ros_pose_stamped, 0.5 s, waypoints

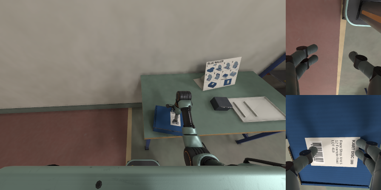R 459 -242 906, -8 1 -100, 98 -16 -8, 73, tips 0 -39 146, 12 51 147, -12 51 147. L -144 287 702, -24 0 -97, 0 -100 0, 60, tips 0 39 145, 12 -38 147, -12 -38 147. Base. Head 0 52. Camera 127 0 1595, 62 0 -78, 0 -100 0
right_pose: {position: {x: 0.4590, y: -0.2421, z: 0.9057}, orientation: {x: -0.762, y: -0.647, z: 0.026, w: 0.030}}
right_gripper: {position: 0.0732}
right_thumb: {thumb_x: 0.0000, thumb_y: -0.0394, thumb_z: 0.1457}
right_index: {index_x: 0.0115, index_y: 0.0509, index_z: 0.1468}
right_middle: {middle_x: -0.0115, middle_y: 0.0508, middle_z: 0.1468}
left_pose: {position: {x: -0.1436, y: 0.2872, z: 0.7017}, orientation: {x: -0.993, y: 0.000, z: 0.122, w: 0.000}}
left_gripper: {position: 0.0596}
left_thumb: {thumb_x: 0.0000, thumb_y: 0.0389, thumb_z: 0.1453}
left_index: {index_x: 0.0115, index_y: -0.0377, index_z: 0.1468}
left_middle: {middle_x: -0.0115, middle_y: -0.0380, middle_z: 0.1470}
base: {forward: 0.0000, left: 0.0000, turn_left: 0.000}
head: {pan: 0.000, tilt: 0.900}

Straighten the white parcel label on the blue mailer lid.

right_pose: {position: {x: 0.4028, y: -0.2316, z: 0.9009}, orientation: {x: -0.759, y: -0.649, z: 0.033, w: 0.041}}
right_gripper: {position: 0.0549}
right_thumb: {thumb_x: 0.0000, thumb_y: -0.0393, thumb_z: 0.1450}
right_index: {index_x: 0.0115, index_y: 0.0322, index_z: 0.1456}
right_middle: {middle_x: -0.0115, middle_y: 0.0312, middle_z: 0.1457}
left_pose: {position: {x: -0.1440, y: 0.2874, z: 0.7016}, orientation: {x: -0.993, y: 0.000, z: 0.121, w: 0.000}}
left_thumb: {thumb_x: 0.0000, thumb_y: 0.0393, thumb_z: 0.1456}
left_index: {index_x: 0.0115, index_y: -0.0379, index_z: 0.1468}
left_middle: {middle_x: -0.0115, middle_y: -0.0383, middle_z: 0.1470}
base: {forward: -0.0002, left: 0.0001, turn_left: 0.000}
head: {pan: -0.002, tilt: 0.899}
